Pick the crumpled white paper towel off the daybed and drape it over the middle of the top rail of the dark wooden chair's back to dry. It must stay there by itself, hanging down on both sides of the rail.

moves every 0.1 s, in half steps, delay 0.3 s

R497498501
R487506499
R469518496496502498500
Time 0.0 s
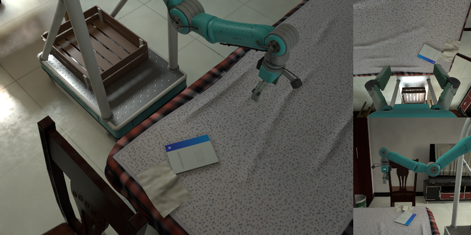C555 R572720430500600500429500430096

R451532492495504496500
R439542489495506496492
R432550486493506495500
R424556485493506495485
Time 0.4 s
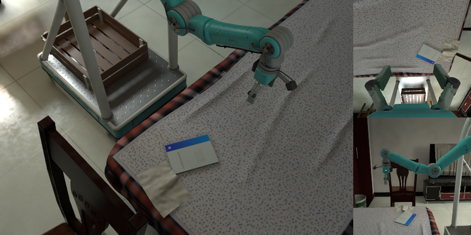C555 R565725429501600498428500431096

R419558485493506495500
R418558484492508494477
R418558484492508494500
R420558483493506495489
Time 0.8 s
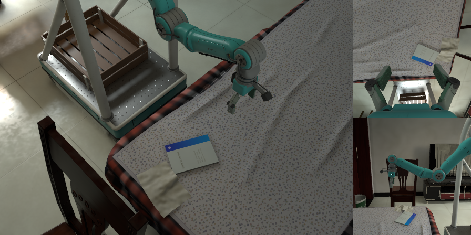C555 R549737426505600493425499434092

R420558483493506497500
R419558485491508496492
R419558485492508494500
R418558484492506494492
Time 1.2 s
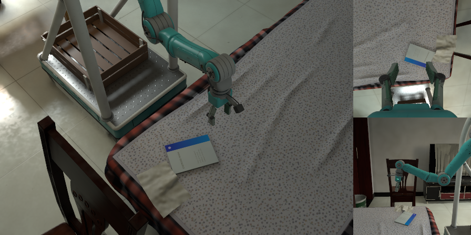C555 R531751422508599488421499439066

R418558484491506496500
R419558485493508497492
R419558485493508495500
R419558485492506494492
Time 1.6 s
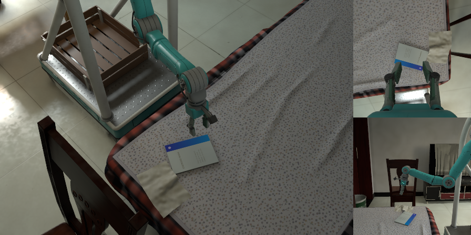C555 R513764418512597481418499443051

R420558483492506494500
R420558483491508496500
R422562484491508496500
R428568486493506495500
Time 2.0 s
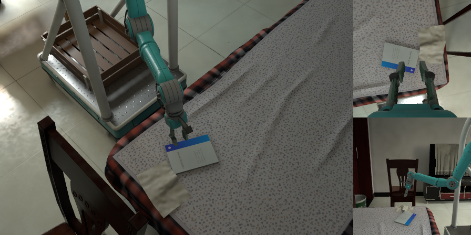C555 R495778414515596476415500447036

R436574486493506495500
R447582486494506498500
R460588487494504498500
R472588490
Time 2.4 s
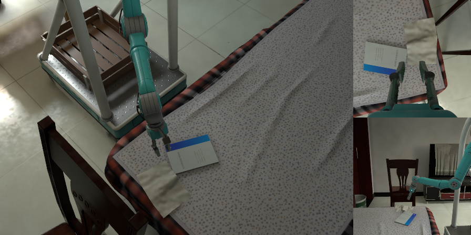C555 R479794411517594470412500452036

R483582493
R492572492497502501500
R500556496
R503540499
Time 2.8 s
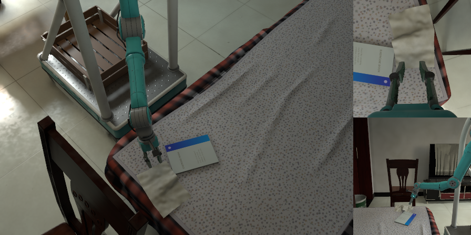C555 R472814408518593468412501453036

R503522499
R500508500
hold
hold
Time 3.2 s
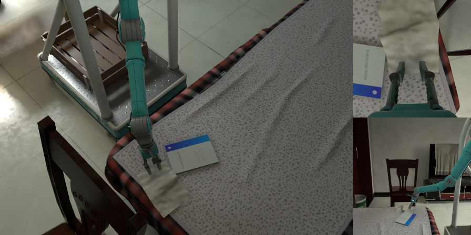C555 R472824407517593467411500454036

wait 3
R502496501
R502494501
hold
hold
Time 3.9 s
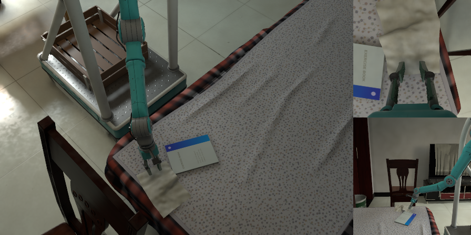C555 R472824407517593467411500454036

hold
R498500499
R497504497500498500500
R497506497500496500500
R499508497
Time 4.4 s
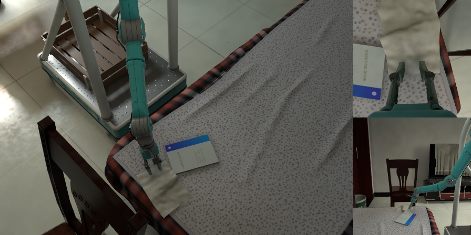C555 R472824407517593467411500454036

R498508499
R500508500
R500508500
R500508500
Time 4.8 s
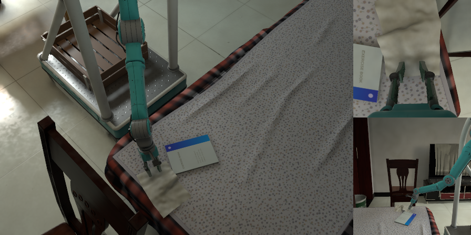C555 R472827406517593467412500453036

R500508500
R499508502
R499498502
hold
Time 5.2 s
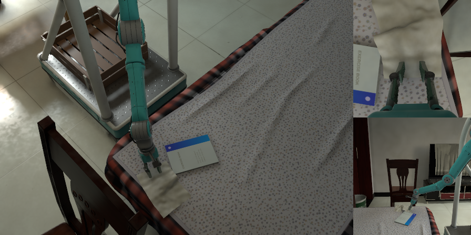C555 R472828406518593467412500453036

hold
hold
hold
hold
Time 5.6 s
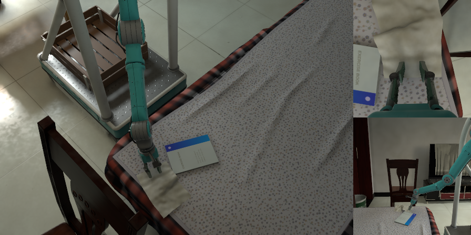C555 R472828406518593467412500453036

R499500502
R499502502500500500490
R499502502500500500490
R499502502502500501490
hold
R501502503502500501490
R501502503502500501490
R501502503502500501490
R499502502502500501490
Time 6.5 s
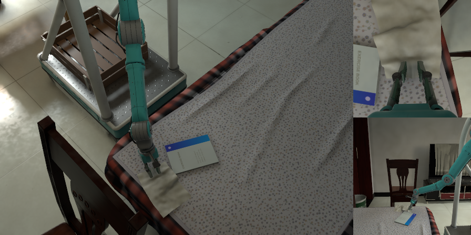C555 R472828406517593468412500453027

R499500502502500501492
R499500502504500502493
hold
R499500502502500501495
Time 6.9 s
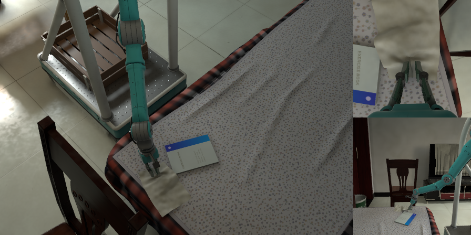C555 R472828406517594469412500453012

hold
hold
hold
hold
